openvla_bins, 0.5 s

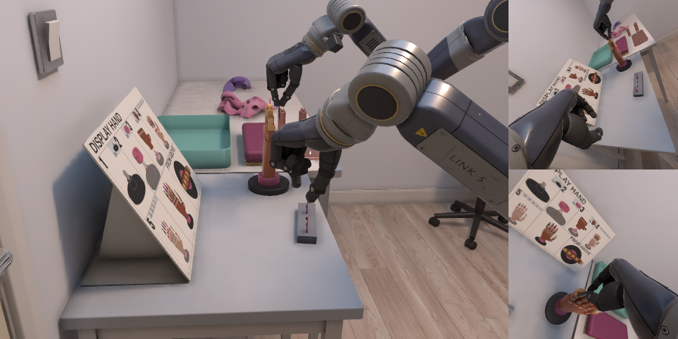R 59 -160 1036, -10 84 53, -99 -11 -3, 0, tips 15 41 124, 17 52 125, 7 45 63, -10 43 56, -22 42 51. L 73 25 649, -11 84 54, 49 51 -71, 11, tips 15 -28 124, 15 -66 126, 6 -44 74, -10 -40 66, -21 -39 59. Base. Camera 494, 0 -92 -38

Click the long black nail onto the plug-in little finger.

124 121 134 128 128 128 0 128 128 128 128 128 128 128 128 128 128 128 128 128 128 128 128 128 128 128 128 128 29 128 128 128 128 128 128 128 128 128 128 128 128 128 128 128 128 128 128
